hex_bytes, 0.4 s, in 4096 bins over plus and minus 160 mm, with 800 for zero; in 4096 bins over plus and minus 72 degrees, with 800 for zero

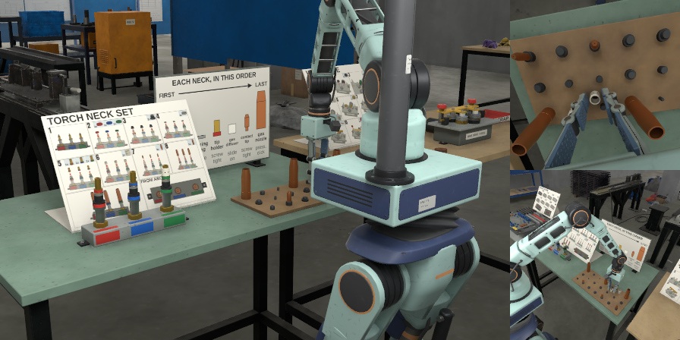R 186 549 1850, 0 100 0, -72 0 -70, 29. Base. Camera 586, 0 28 96, 100 0 0

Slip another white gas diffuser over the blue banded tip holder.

800800800800800800FFF800800800
